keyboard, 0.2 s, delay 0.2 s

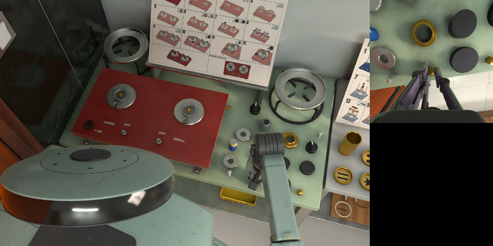R 176 1135 431, 0 100 0, 89 0 -46, 15. Base. Camera 1918, -4 87 49, 100 5 0

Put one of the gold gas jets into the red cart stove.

> a21 r17 w23 x15
